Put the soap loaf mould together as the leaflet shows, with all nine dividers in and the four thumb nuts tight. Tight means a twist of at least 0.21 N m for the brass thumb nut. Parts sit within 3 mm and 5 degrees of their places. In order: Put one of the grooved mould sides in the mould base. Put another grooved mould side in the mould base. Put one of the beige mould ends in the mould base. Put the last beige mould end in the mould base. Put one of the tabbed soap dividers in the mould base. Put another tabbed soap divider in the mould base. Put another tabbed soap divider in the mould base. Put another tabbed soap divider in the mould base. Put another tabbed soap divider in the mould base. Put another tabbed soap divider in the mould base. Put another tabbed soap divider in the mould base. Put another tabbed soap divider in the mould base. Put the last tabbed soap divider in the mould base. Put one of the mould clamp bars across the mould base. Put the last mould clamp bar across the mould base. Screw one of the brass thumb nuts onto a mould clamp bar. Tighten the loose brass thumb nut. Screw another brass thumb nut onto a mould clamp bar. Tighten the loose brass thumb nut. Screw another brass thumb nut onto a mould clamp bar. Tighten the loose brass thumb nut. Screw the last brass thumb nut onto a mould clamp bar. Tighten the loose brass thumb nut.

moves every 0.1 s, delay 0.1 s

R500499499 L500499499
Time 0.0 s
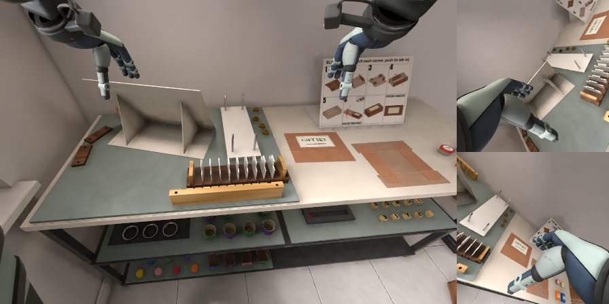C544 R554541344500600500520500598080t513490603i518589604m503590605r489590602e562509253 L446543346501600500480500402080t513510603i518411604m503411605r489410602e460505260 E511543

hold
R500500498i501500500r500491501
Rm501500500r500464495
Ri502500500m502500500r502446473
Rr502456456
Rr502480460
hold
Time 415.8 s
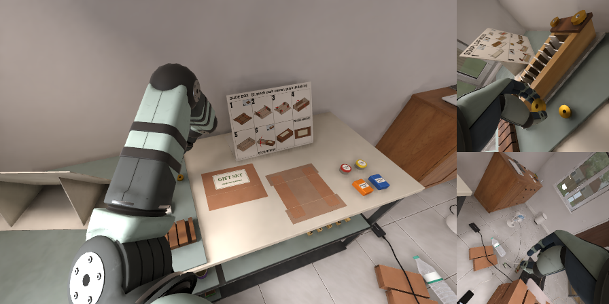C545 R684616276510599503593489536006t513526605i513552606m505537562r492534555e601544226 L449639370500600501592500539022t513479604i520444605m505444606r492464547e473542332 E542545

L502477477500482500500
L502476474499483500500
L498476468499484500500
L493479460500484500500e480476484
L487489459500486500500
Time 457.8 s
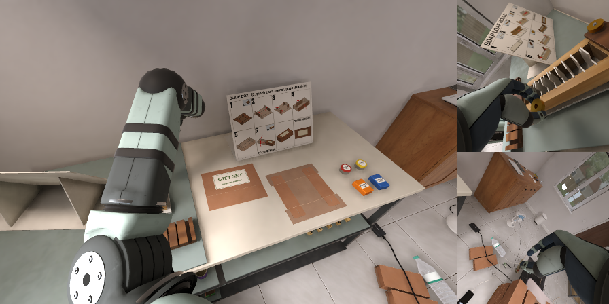C545 R684616276510599503593489536006t513526605i513552606m505537562r492534555e602544226 L437632372501600500574499568022t512478604i520445605m506443605r492464547e463543334 E542545

L482500463500482500500
L482500461499482500500
L482500461499482500500
L483501462500481501500t502488497m499508497r500499499
L484501463500482500500
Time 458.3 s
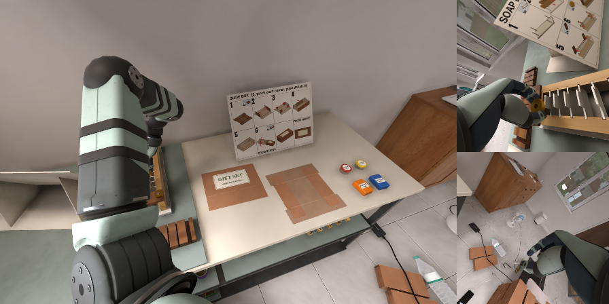C545 R684616276510599503593489536006t513526605i513552606m505537562r492534555e602544226 L427632352501600501547499588022t512478604i520445605m506443605r492464547e442538328 E542545

L485500466499484500500e474494485
L487500470499486500500e483493487
L490500476499489500500e488494490
L493502482500492500500e492497494
L495505489500495500500e498500499
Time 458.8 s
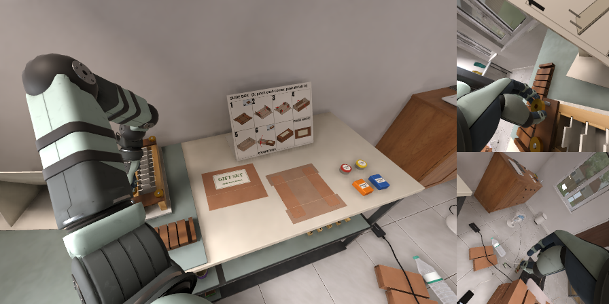C545 R684616276510599503593489536006t513526605i513552606m505537562r492534555e602544226 L420633338500600500523500597021t513478604i520445605m505443605r492464547e432535321 E542545

L497505495
L499503497
hold
hold
hold
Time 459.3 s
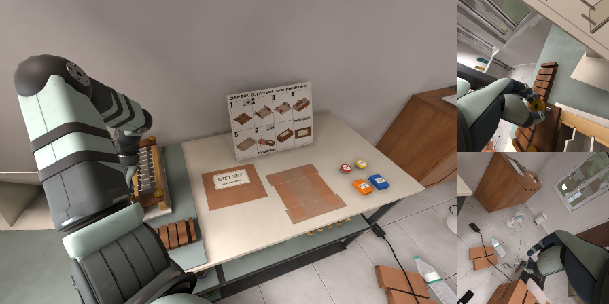C545 R684616276510599503593489536006t513526605i513552606m505537562r492534555e602544226 L419635336501600500520500598021t513478604i520445605m505443605r492464547e431536321 E542545

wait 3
L500502499500500501500
L500505498501500502500e505501504
L500505498e506500504
L500503498t500487497m500507498e506500503
hold
